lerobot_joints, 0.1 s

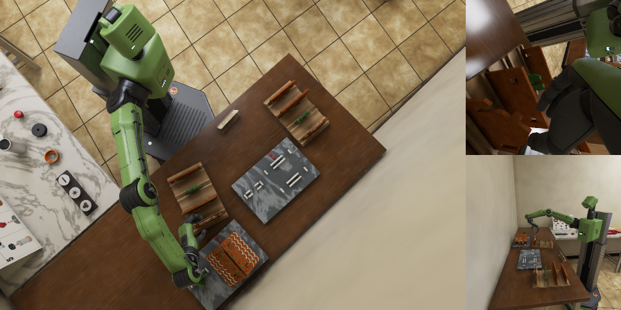R joints -56 131 44 111 -15, 457 -464 162, 33 46 -82, -85 53 -4, 30, tips 15 24 124, 21 69 125, 4 69 125, -12 70 122. Torso joints 607. Base. Camera 541 -350 1397, -6 14 -99, 93 38 0
{"j1.pos": -55.8, "j2.pos": 130.5, "j3.pos": 44.2, "j4.pos": 110.8, "j5.pos": -14.8, "grip.pos": 31, "thumb_x.pos": 14.8, "thumb_y.pos": 24.4, "thumb_z.pos": 124.3, "index_x.pos": 21.0, "index_y.pos": 69.5, "index_z.pos": 125.5, "middle_x.pos": 4.1, "middle_y.pos": 69.3, "middle_z.pos": 124.9, "ring_x.pos": -12.4, "ring_y.pos": 69.7, "ring_z.pos": 121.7, "t1.pos": 607.1, "forward.pos": 0.0, "left.pos": 0.0, "turn_left.pos": 0.0}

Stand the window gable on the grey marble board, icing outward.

{"j1.pos": -55.5, "j2.pos": 130.0, "j3.pos": 47.2, "j4.pos": 107.7, "j5.pos": -15.5, "grip.pos": 31, "thumb_x.pos": 14.7, "thumb_y.pos": 24.1, "thumb_z.pos": 124.3, "index_x.pos": 21.0, "index_y.pos": 69.7, "index_z.pos": 124.9, "middle_x.pos": 4.1, "middle_y.pos": 69.4, "middle_z.pos": 124.7, "ring_x.pos": -12.5, "ring_y.pos": 70.3, "ring_z.pos": 121.8, "t1.pos": 607.1, "forward.pos": 0.0, "left.pos": 0.0, "turn_left.pos": 0.0}
